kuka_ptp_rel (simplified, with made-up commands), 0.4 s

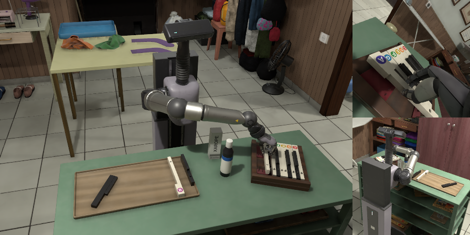R joints 112 -9 76 72 -73 -43 16, 447 290 67, -1 4 -100, 42 91 3, 9, tips 12 28 104, 20 49 105, 5 50 106, -8 36 46. Torso joints 666. Base. Camera 1377 -358 945, -81 20 -55, 23 97 2

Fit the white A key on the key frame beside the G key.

PTP_REL {A1 -0.52, A2 -0.18, A3 -1.14, A4 0.29, A5 -0.58, A6 1.50, A7 1.64}
GRIP(0.0)
